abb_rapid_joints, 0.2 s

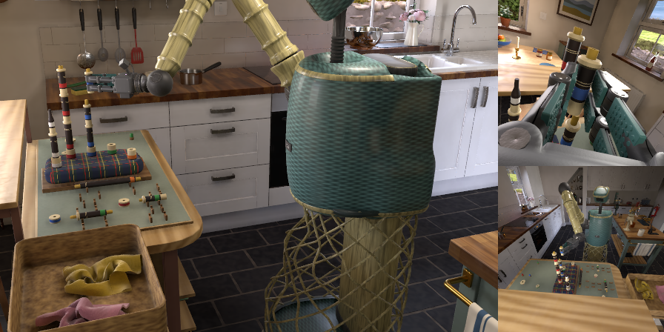R joints 152 17 20 123 33 72 142, 813 -244 343, 92 -39 -4, -39 -92 1, 19. Torso joints 587. Base. Camera 724 1599 741, -22 -91 -36, -97 23 1
MoveAbsJ [151.7,16.7,20.0,123.3,33.4,72.4,141.7], vmax, fine, tool0;
g_MoveTo 19.4;
Set_torso [587.2];
Set_base [0.0,0.0,0.0];

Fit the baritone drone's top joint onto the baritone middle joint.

MoveAbsJ [150.4,16.7,19.5,122.3,31.7,73.4,142.6], vmax, fine, tool0;
g_MoveTo 0.6;
Set_base [0.1,0.0,0.0];
